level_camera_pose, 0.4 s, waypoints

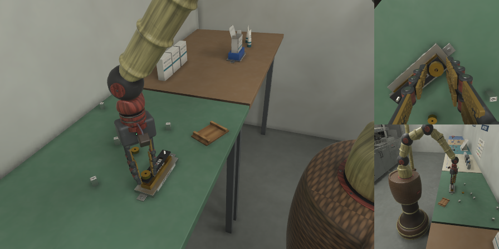R -156 548 576, 1 100 -1, -89 0 -46, 36. Base. Camera 618, -4 57 82, 100 7 0
R461637394501600499411500454036 B500500500

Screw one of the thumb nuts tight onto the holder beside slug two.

R461637394500600500490500401036 B500499500
